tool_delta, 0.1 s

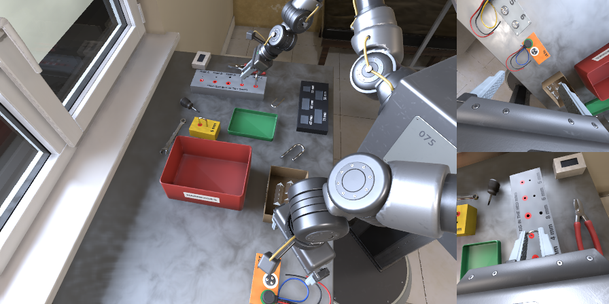R 36 751 875, -60 79 12, 19 0 98, 23. L 109 588 155, 0 100 0, -45 0 90, 110. Camera 846, -3 83 56, 100 4 0

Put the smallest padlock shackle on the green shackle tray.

R513493480498489504477 L500500500
